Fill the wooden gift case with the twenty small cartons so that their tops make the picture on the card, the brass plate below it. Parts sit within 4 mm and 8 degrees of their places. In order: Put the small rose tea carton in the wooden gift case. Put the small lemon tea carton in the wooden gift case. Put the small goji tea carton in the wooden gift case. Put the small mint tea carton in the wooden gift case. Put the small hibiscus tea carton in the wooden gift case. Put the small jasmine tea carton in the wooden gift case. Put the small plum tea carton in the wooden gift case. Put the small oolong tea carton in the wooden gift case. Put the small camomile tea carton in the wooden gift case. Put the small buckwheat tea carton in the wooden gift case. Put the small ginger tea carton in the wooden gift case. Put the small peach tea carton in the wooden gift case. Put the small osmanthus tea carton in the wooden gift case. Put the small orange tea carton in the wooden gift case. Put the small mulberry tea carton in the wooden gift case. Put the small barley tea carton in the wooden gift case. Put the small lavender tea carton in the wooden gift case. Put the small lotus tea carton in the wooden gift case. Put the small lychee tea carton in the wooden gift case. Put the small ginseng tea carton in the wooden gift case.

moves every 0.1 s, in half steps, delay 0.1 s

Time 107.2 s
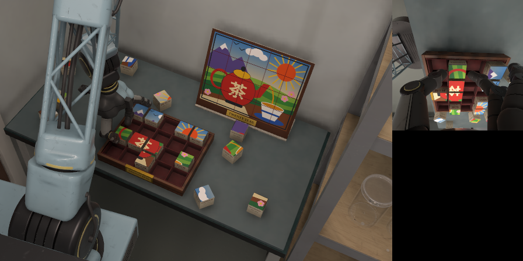C552 R459787471514599497541496591051t500462676i530616664m500536679r470615665e464614426

R423476524504508504500i500506495m500503499r500507494
R405484526504510504500t500499500i500505496r500505496
R392490530506512506500
R385496534508512506500
R381500535508510506500
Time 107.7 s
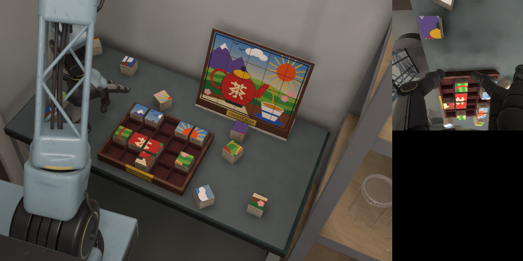C552 R437782477510599501549494587059t500458676i530624657m500540678r470625657e456612425

R379504534508510506500e443516525
R388508531508510506500e447518526
R398510530507510504500
R415512524506508506500
R432516519504508504500
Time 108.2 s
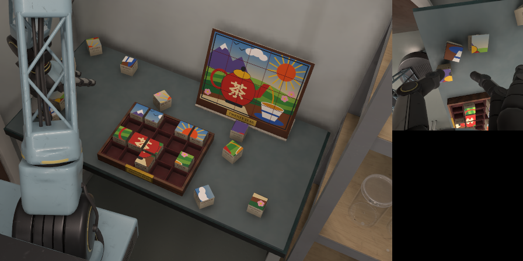C552 R410784485507600506556491582059t500458676i530625657m500540678r470624657e441616431

R465518509
R487516504
R500512500
R503508500
hold
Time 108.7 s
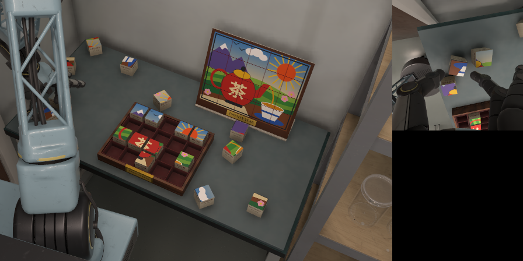C552 R401788488506600507559491580059t500458676i530625657m500540678r470624657e434620435

hold
hold
R503514500501500501500t500503500m500497500
R504528501501502501500t500505500m500495500
R504532501t500505500
R501524501t500505500m500495500
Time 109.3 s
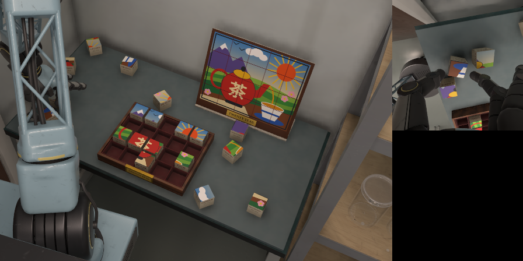C552 R402791488505600508560491580055t500460676i530625657m500538678r470624657e433621436

R503514500t500505500m500495500
R500508500t500505500m500495500
Rt500505500m500495500
R500496500t500505500m500499500
R500472500t500502499i500499501m500496499
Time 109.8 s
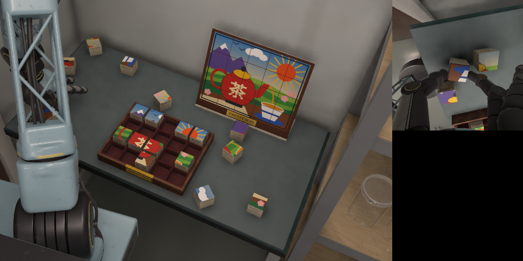C552 R402795488505600508560491580042t500466676i530625657m500532678r470624657e431624439

R504448499500498500500i500496503r500497502
R520436489500490500500t500502499i500495504m500494499r500496504
R543440481500478500500i500495504r500494505e560458453
R564450471500468500500i500493505r500493506e571460450
R578458463500460500500m500496499r500495504e569460444
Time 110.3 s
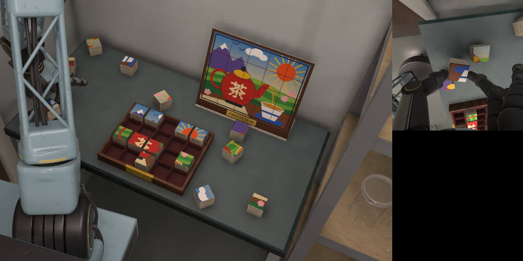C552 R405783486505600509554490584041t500467676i530620661m500531678r470620661e439616430

R583468459500456500500e550462443
R584476457499454499500e536466442
R583482459499456499500e530472448
R581486460499456499500e533476454
R580490461500456500500i500499501r500499501e535480458
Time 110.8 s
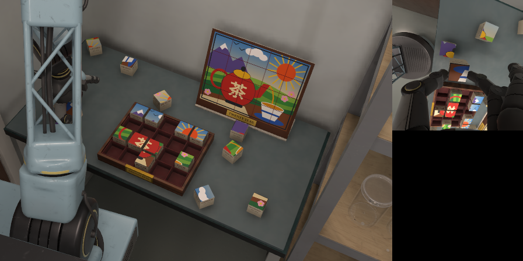C552 R424776477502599510522489597041t500467676i530614665m500531678r470615665e451607416

R578492463500456500500e536484462
R575494463499458499500e539488465
R575496463499458499500r500502498e539490468
R575498463499458499500e540492469
R574498464500456500500e540494469
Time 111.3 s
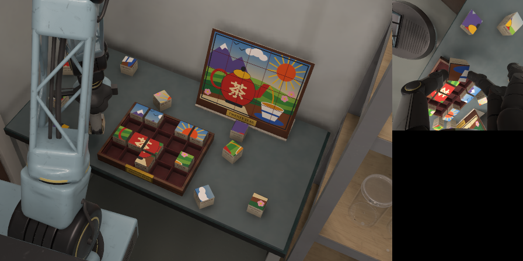C552 R446773467497599510480489597041t500467676i530613666m500531678r470615665e461602406

R574500464500456500500r500498501e540496472
R574500464499456499500e539498474
R575502463499458499500e537498475
R577502464499458499500e536500476
R578504463499456499500e534500478
